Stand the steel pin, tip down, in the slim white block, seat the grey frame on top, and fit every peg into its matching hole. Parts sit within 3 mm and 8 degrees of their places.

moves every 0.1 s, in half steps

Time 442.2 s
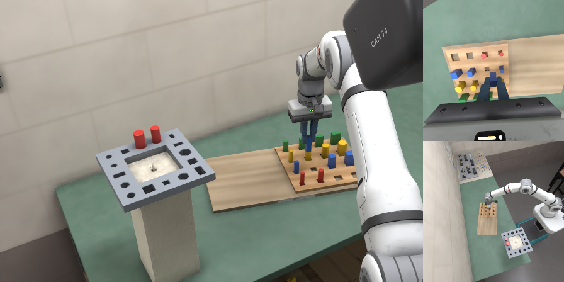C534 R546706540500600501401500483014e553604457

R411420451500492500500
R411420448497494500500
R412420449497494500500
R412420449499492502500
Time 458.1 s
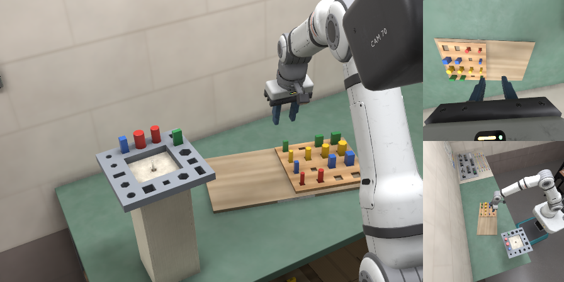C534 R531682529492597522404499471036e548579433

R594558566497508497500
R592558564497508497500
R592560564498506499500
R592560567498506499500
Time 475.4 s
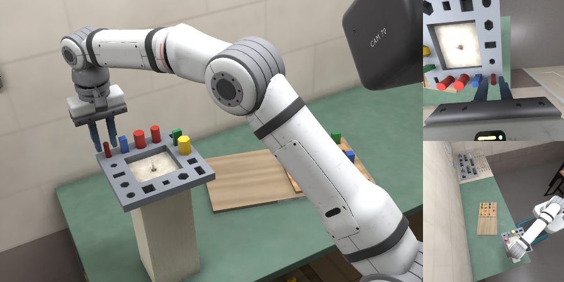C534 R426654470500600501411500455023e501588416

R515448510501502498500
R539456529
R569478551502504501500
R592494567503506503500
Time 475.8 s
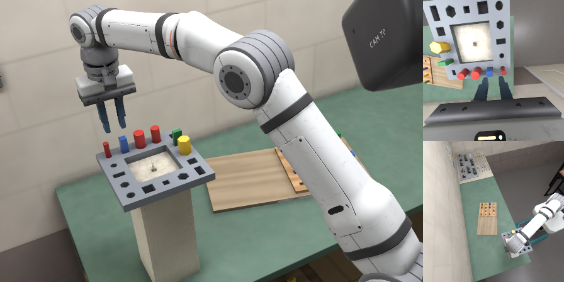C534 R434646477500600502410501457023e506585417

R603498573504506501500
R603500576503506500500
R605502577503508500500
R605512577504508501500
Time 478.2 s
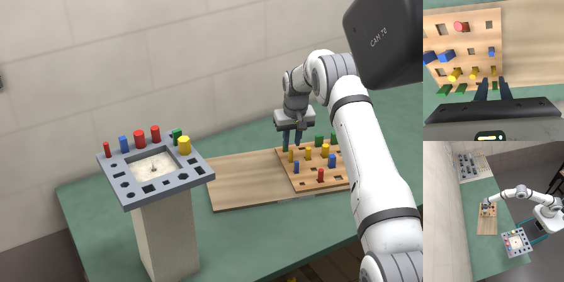C534 R538722556497599517401500483023e549619465

hold
hold
R500498500
R500500500
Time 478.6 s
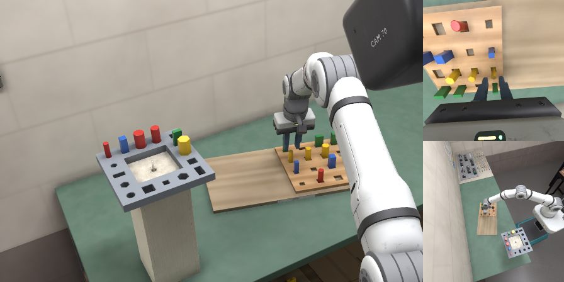C534 R538724556497598517401500483023e549620466

R500508500
R498520499
R497530500500502500500
R499534502
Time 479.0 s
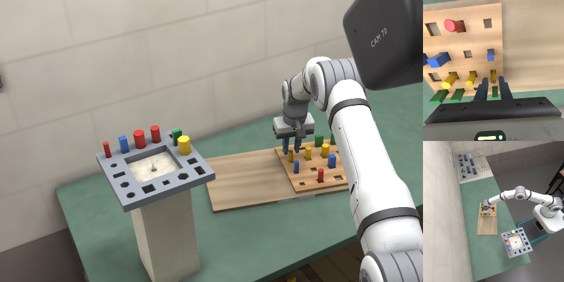C534 R538728556497598517401500484023e549622467

R500526500
hold
hold
R500500500
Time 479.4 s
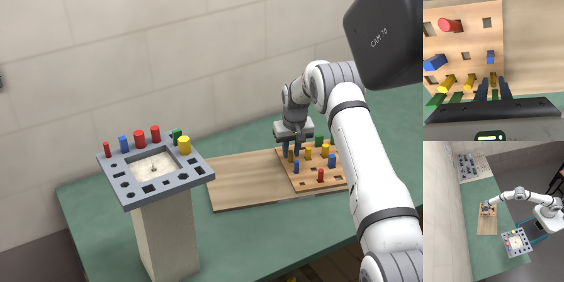C534 R538731556497598517401500484023e549624467

hold
R500500500500500500483
hold
hold
hold
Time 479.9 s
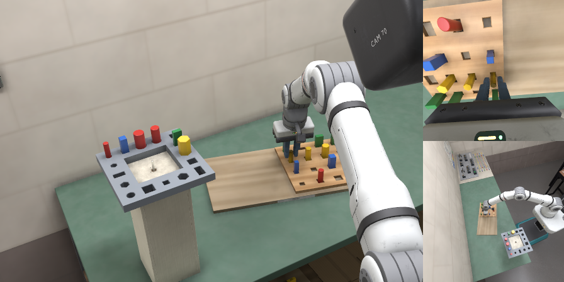C534 R538731557497598517401500484013e549624468

hold
hold
R500490500
R500472500500500500495
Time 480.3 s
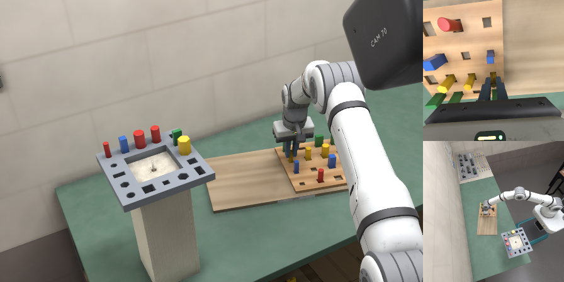C534 R538730557497598517401500484011e549624467

R500452497
R497434495
R481420485500498500500
R460412467500496500500
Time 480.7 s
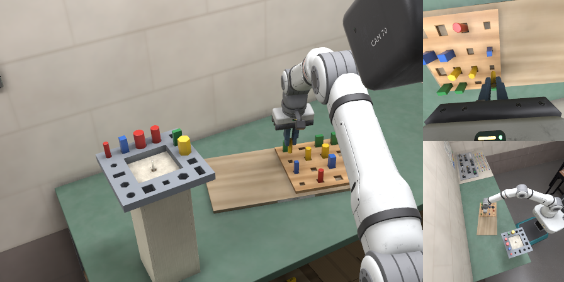C534 R536717555497598517401500483011e548615463

R442410451500496500500
R433412440498494499500
R428418436498494499500
R424420435500494500500
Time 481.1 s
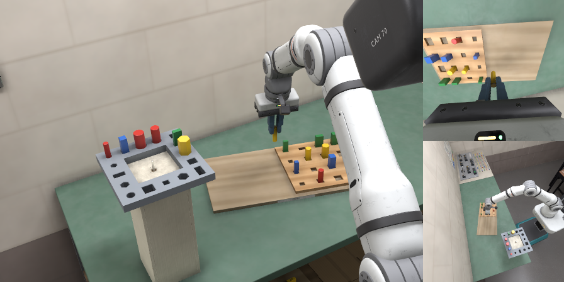C534 R523698543497598518402501479011e542598451

R424418435499492502500
R425418437497492500500
R425420437497494500500
R425420437500494500500
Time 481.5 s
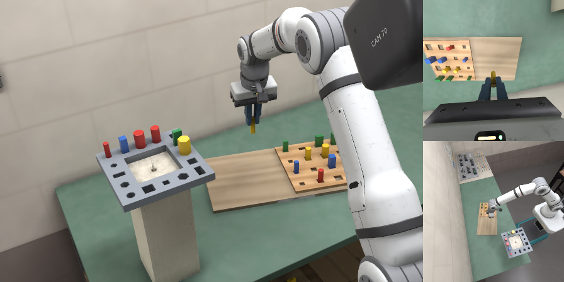C534 R506681529496598517403501475011e537586438

R425418437500494500500
R425418437499494502500
R425418437499492502500
R425420437500492500500
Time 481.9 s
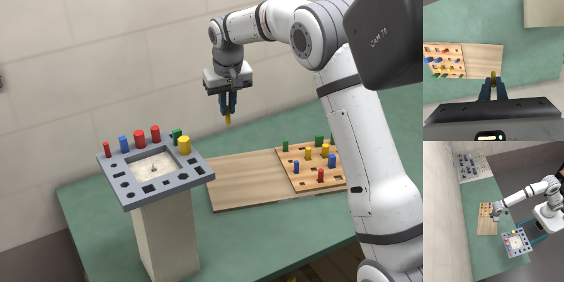C534 R490663515495598517405501470011e533577425

R424420435500494500500
R424422435499494502500
R421430433497494500500
R416440429498494499500
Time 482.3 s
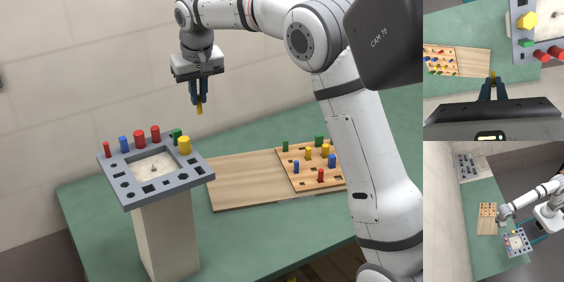C534 R474646500494598517406501465011e530573415

R410458424500492500500
R406474419499492502500
R405488417499494502500
R403496419500494500500
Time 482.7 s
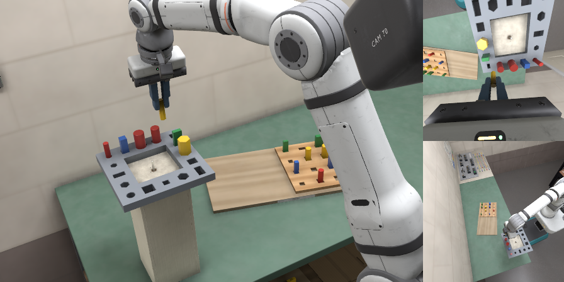C534 R454640482494598516408501461011e524572408

R403500419500492500500
R405500417499492502500
R420514430
R444540452499496502500
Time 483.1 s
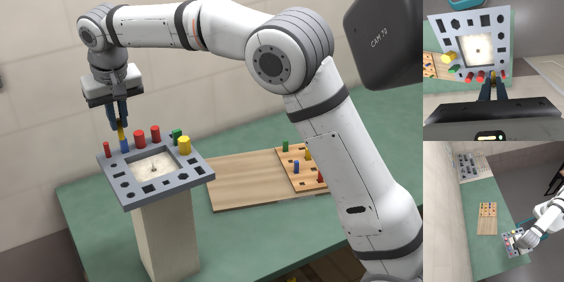C534 R434641465493598516410501456011e515574404

R467552474
R488548490
R498530499
hold
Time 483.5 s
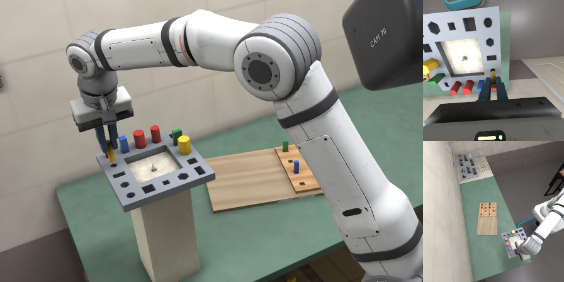C534 R430650462493598516411500455011e512576404

R502502501
hold
hold
R500508500501500498500
R500518500503502500500
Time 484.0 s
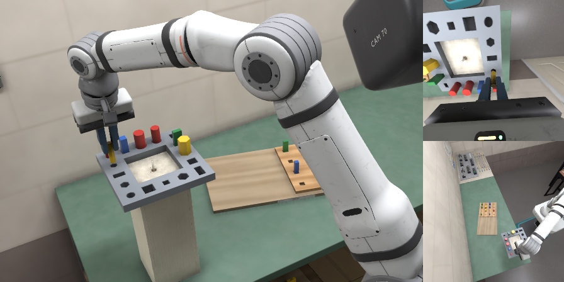C534 R430651462493598516411501455011e512576404

R500522500
R500518500
R500516500
R500516500
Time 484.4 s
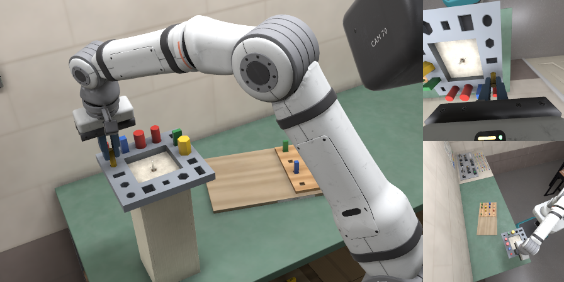C534 R430656462493598517410501456011e511576404

R500510500
hold
hold
R500502500500500500525
hold
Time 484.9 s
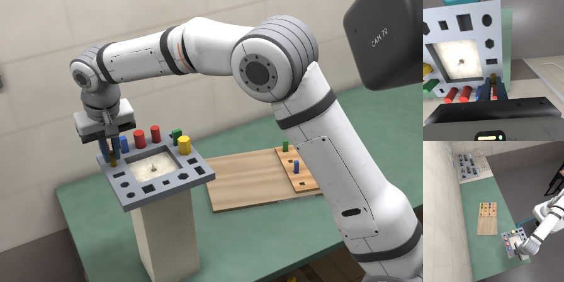C534 R430657462492598517410501456011e511576404

hold
hold
hold
hold
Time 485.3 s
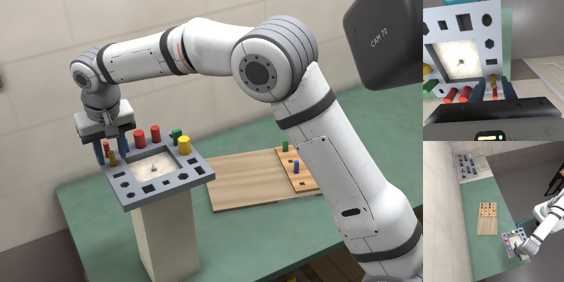C534 R430657462492598517410501456036e511576404

R501490498
R501474498
R505458504
R512448510
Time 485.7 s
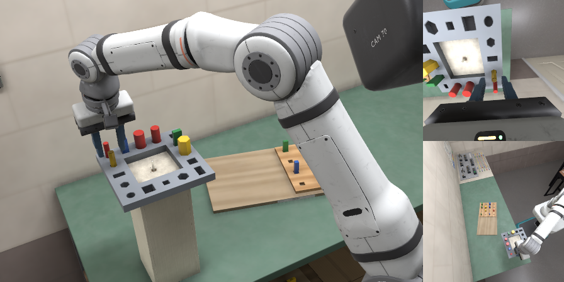C534 R431651462492598517410501456036e512576404

R533454526
R564474552503504500500
R586492572504506501500
R597500581506504502500
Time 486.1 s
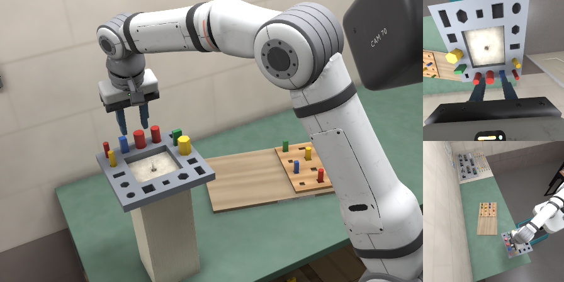C534 R445646475492598519409501458036e519573405

R601500582506504502500
R602500583504506501500
R601506582506506499500
R598516582506506499500
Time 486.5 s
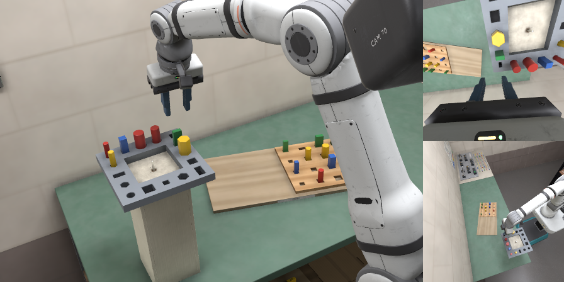C534 R467647493492597523408501462036e529570409

R597528581506506502500
R596544578506506502500
R593552576507506501500
R587560573507506501500
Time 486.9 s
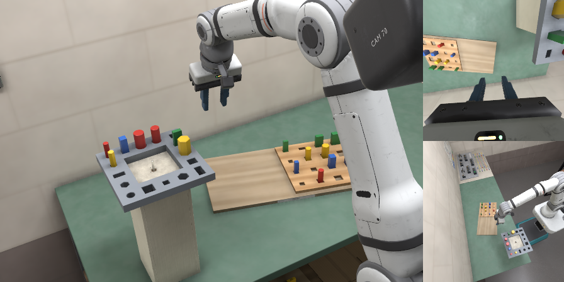C534 R487657510491596527406501466036e534572415

R587564573506506499500
R587564573506506499500
R587564573506506502500
R588564572506506502500
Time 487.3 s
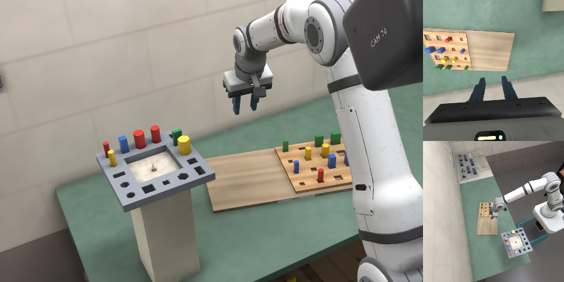C534 R506671527491595531405501470036e539577427

R588564572507506501500
R587564571507506501500
R586564572506506502500
R587564573506506502500
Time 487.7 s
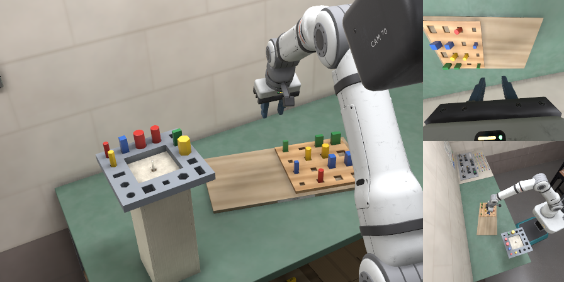C534 R525685543491593535403501474036e545585439

R587564573506506499500
R588562572507506501500
R588564572506506502500
R587564573506506502500
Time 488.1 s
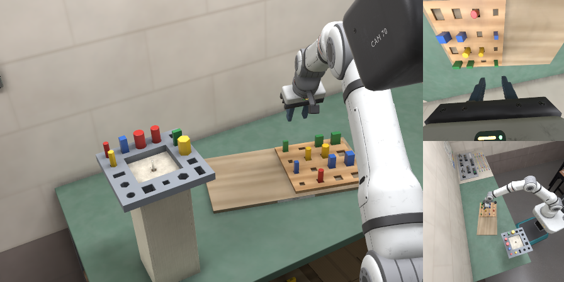C534 R544699559492592539402501479036e553598453

R586564572507506501500
R584564571507506501500
R573568562504506501500
R552574544504504501500
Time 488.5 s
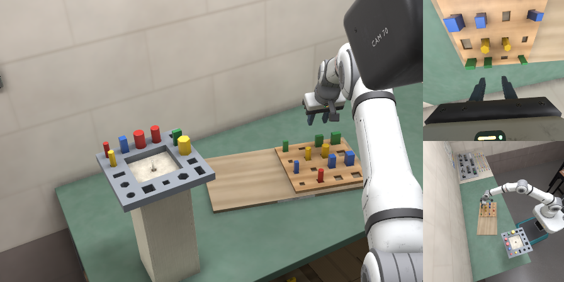C534 R561714573493590542402500483036e562616464

R527568524
R508552509
R500532503
R497514500
